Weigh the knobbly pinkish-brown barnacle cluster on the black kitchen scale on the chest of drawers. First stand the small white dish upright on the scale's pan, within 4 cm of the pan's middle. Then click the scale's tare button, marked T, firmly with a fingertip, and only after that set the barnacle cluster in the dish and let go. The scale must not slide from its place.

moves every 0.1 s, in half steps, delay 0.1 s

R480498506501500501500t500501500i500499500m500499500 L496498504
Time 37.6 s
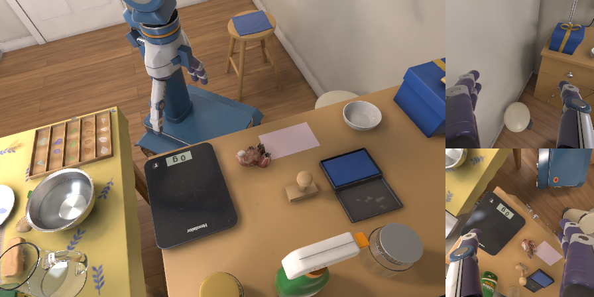C555 R471597349495600500549502587126t500425646i512574647m488574647e394518373 L599592473561553441426512434126t500575645i512426647m488426647e534489538

R479496508507506501500t500512500i500488500m500488500
R491498513510514498500
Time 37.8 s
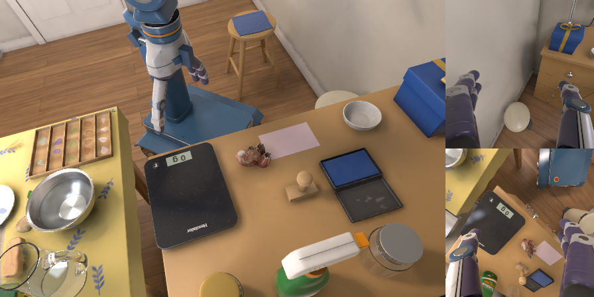C555 R471597349495600502550501587125t500428646i512570647m488570647e395517373 L599592474561553441426511433126t500575645i512426647m488426647e534489539

R512500522515528492500t500507500i500498500m500498500
R537502531521542486500t500508502i500495501m500495501
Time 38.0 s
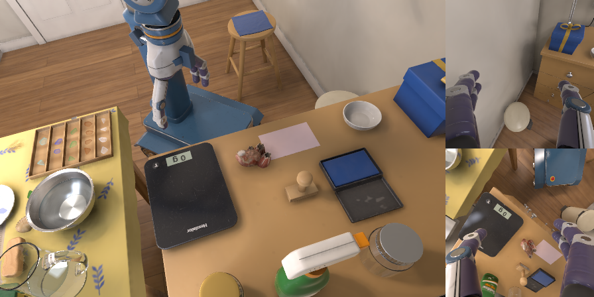C555 R473597351497600507557496582110t500436646i512563647m488563647e397514374 L599592473561553441426512433126t500575645i512426647m488426647e534489539

R558500535523552484500t500500499i500498500m500498500
R573498533525560482500t500500499i500497499m500497499
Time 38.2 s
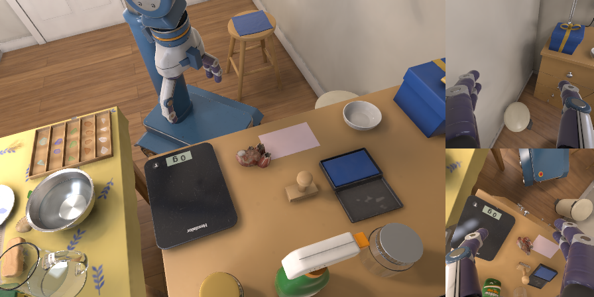C555 R480598354504599515570486570106t500439647i512562648m488562648e403509375 L599592474561553441426512433126t500575645i512426647m488426647e534489539

R587496529525564482500t500499500i500500499m500500499
R594494528522564482500t500517501i500488501m500488501
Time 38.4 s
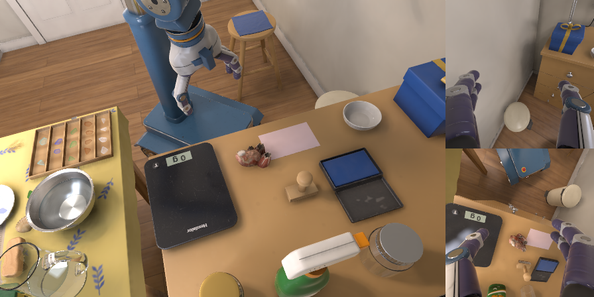C555 R491598357514597521583477551107t500437646i512561647m488561647e412503376 L599592474561553441426512433126t500575645i512426647m488426647e534489539

R602494529522564482500t500501500i500499500m500499500
R607496531521566484500t500510500i500491501m500491501
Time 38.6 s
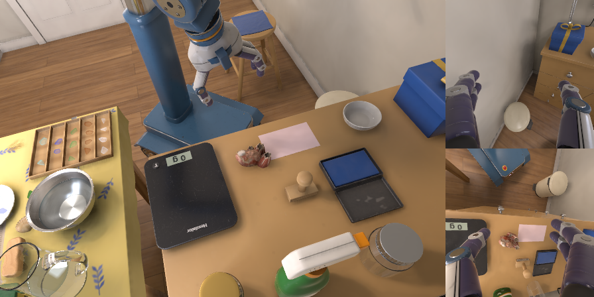C555 R502597359524594524590469530092t500446647i512555648m488555648e421499378 L599592474561553441426512433126t500575645i512426647m488426647e534489539

R612498533519568485500t500491498i500506499m500506499
R613500537518568484500i500505499m500505499
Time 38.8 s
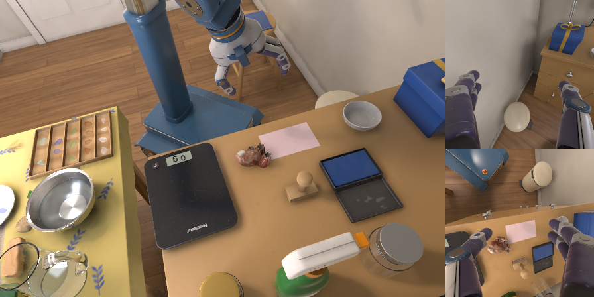C555 R515597362534591523593464506092t500445647i512555648m488555648e432496382 L599592474561553441426512433126t500575645i512426647m488426647e534489539

R610504540516568485500
R605510540517568488500
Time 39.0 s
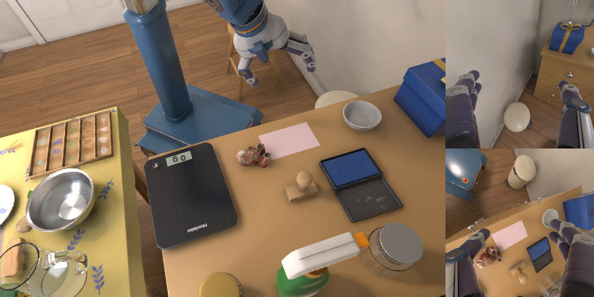C555 R527598366542589519590461482104t500439645i512560647m488560647e442494386 L599592474561553441426512433126t500575645i512426647m488426647e534489539

R595514539518568489500t500499500
R586518534515568490500
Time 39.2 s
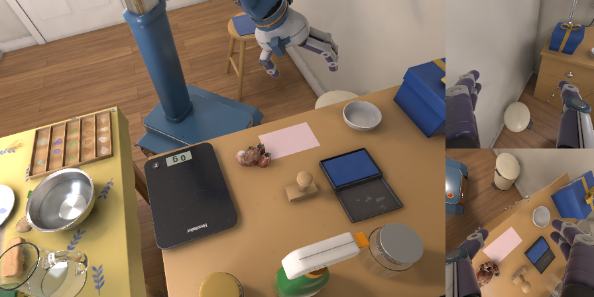C555 R538600369548587513582460459106t500438645i512561647m488561647e452493392 L599592474561553441426512433126t500575645i512426647m488426647e534489539

R573520527514568491500
R562522522514568491500
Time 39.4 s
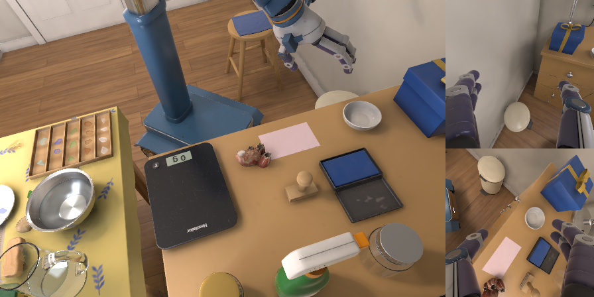C555 R546602372552585505569461439106t500438645i512561647m488561647e461493398 L599592474561553441426512433126t500575645i512426647m488426647e534489539

R553524516514570491500
R543526510512568490500
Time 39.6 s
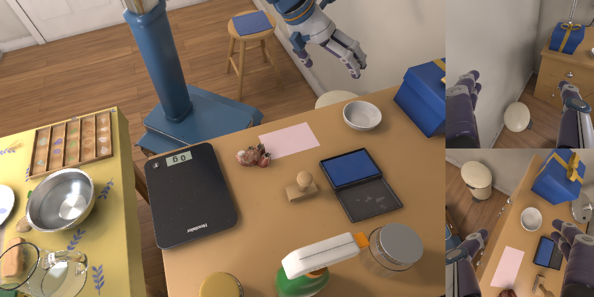C555 R552605372554584495551463423106t500438645i512561647m488561647e468494404 L599592474561553441426512433126t500575645i512426647m488426647e534489539

R533526506511568488500
R523526499511566488500
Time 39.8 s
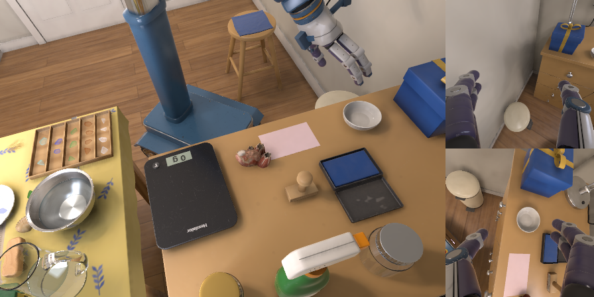C555 R557607372554583485530465411106t500438645i512561647m488561647e474496409 L599592474561553441426511433126t500575645i512426647m488426647e534489539

R514524494512568487500
R508524491512566487500
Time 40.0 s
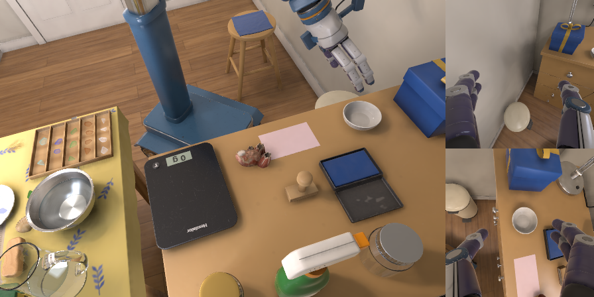C555 R561609369552581474500470405106t500438645i512561647m488561647e479499413 L599592474561553441426511433126t500575645i512426647m488426647e534489539

R504524490512566484500
R501522490512566484500
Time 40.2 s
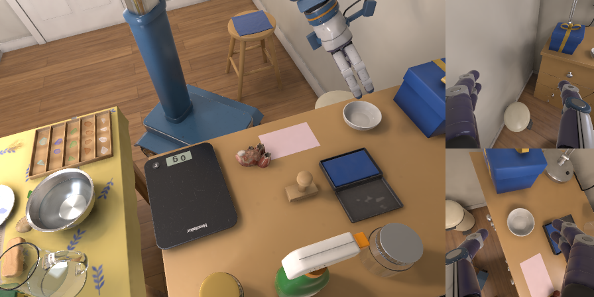C555 R563610368550581468483473405106t500438645i512561647m488561647e482501416 L599592474561553441426512433126t500575645i512426647m488426647e534489539

R498522490514566483500
R497522492516566482500
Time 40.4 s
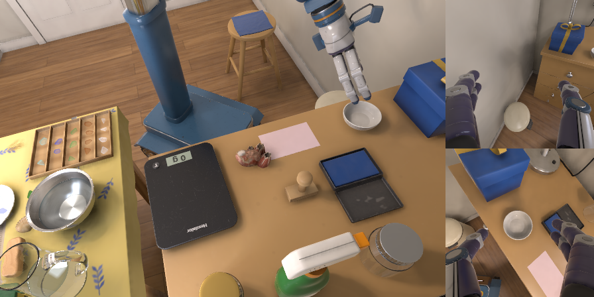C555 R565612366546580461460479411106t500438645i512561647m488561647e485504418 L599592474561553441426511433126t500575645i512426647m488426647e534489539

R497522494519564482500
R496522499519560482500
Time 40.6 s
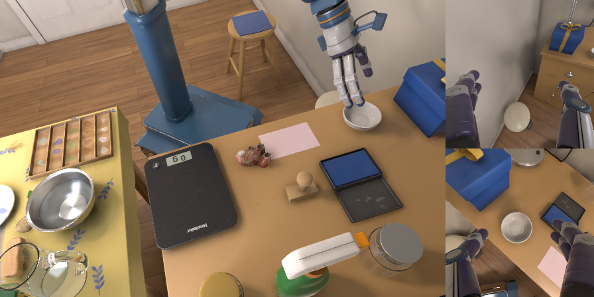C555 R566614364541580456439488422106t500438645i512561647m488561647e487507419 L599592474561553441426511433126t500575645i512426647m488426647e534489539

R497520503516548485500
R495514506511532491500
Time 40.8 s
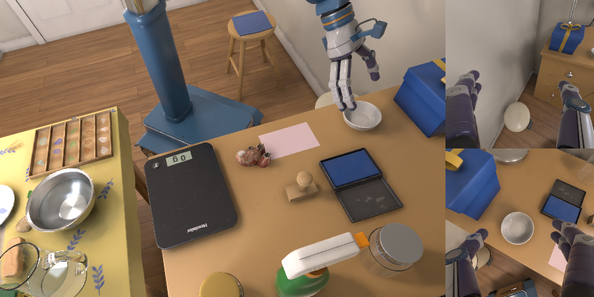C555 R566616364537581454425497434106t500438645i512561647m488561647e489510419 L599592474561553441426511433126t500575645i512426647m488426647e534489539

R492508506507518495500
R493502505503508497500
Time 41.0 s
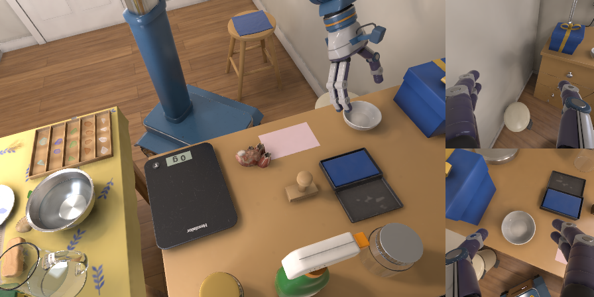C555 R566617364535582454420500440106t500438645i512561647m488561647e490511420 L599592474561553441426511433126t500575645i512426647m488426647e534489539

hold
R492498503
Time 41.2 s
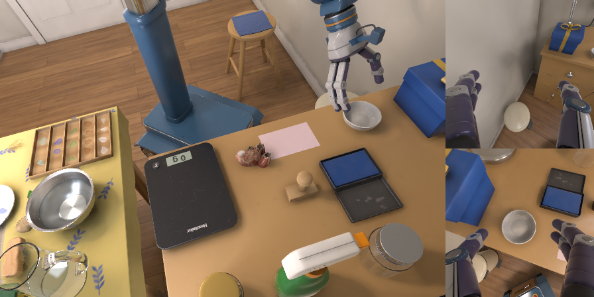C555 R567617364535582454420501441106t500438645i512561647m488561647e490511420 L599592474561553441426511433126t500575645i512426647m488426647e534489539

hold
hold
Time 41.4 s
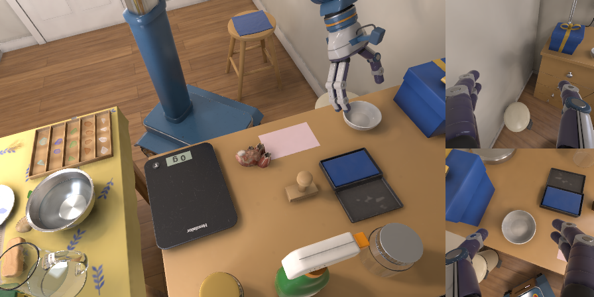C555 R567617364535582454420501440106t500438645i512561647m488561647e490511420 L599592474561553441426511433126t500575645i512426647m488426647e534489539

R493506502
R496518499
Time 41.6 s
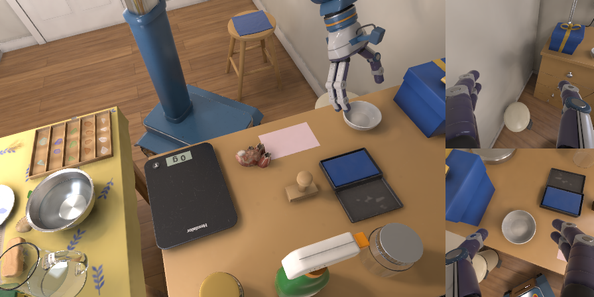C555 R567617364535582454420501440106t500438645i512561647m488561647e490511420 L599592474561553441426511433126t500575645i512426647m488426647e534489539

R498530496
R500538494t500502500i500499500m500499500 L497498503
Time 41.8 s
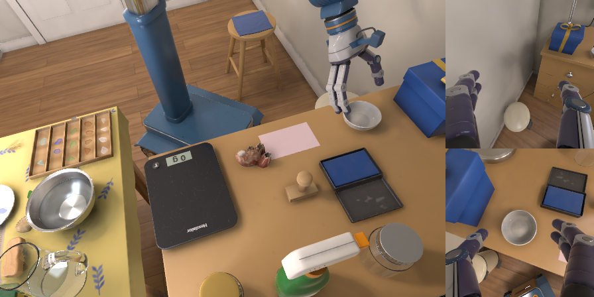C555 R567620364535582454420501440106t500438645i512561647m488561647e491514418 L599592474561553441426511433126t500575645i512426647m488426647e534489539

R500540494497500500500t500504500i500498500m500498500
R498538493t500508501i500495501m500495501
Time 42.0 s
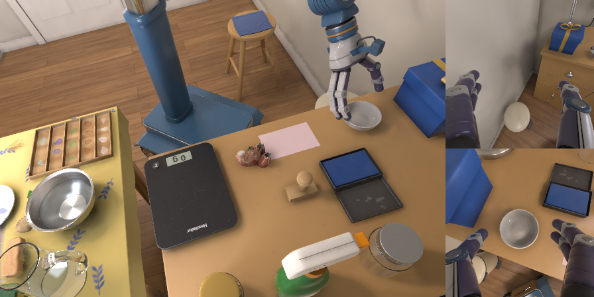C555 R569626362534582454420500440103t500440645i512560647m488560647e492518417 L599592473561553441426511433126t500575645i512426647m488426647e534489539

R498534493t500502500i500498500m500498500
R498530493t500505501i500495501m500495501
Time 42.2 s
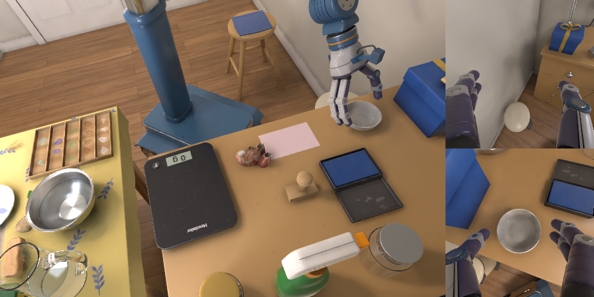C555 R569628361534582454420500440097t500443646i512558647m488558647e493522416 L599592473561553441426511433126t500575645i512426647m488426647e534489539

R497526494t500508500i500490500m500490500
R496522496i500489500m500489500
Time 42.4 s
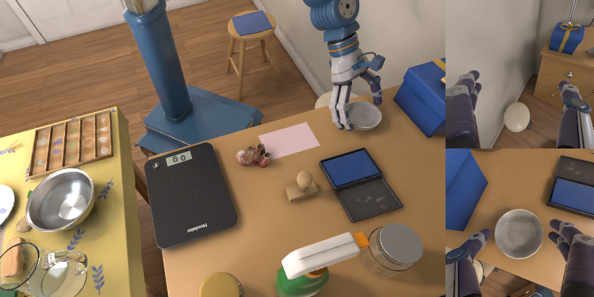C555 R570632360534582454420500440091t500446646i512554647m488554647e494526415 L599592473561553441426511433126t500575645i512426647m488426647e534489539

R494512500t500507499m500492499
Rt500499500i500500499m500500499
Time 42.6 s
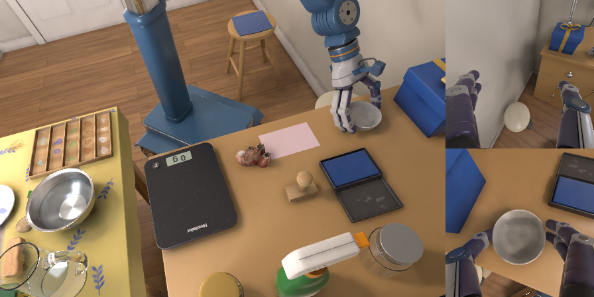C555 R571633360534582454420500440080t500451646i512548647m488548647e494528414 L599592473561553441426511433126t500575645i512426647m488426647e534489539

Rt500503500i500499500m500499500
Rt500507500i500496500m500495500
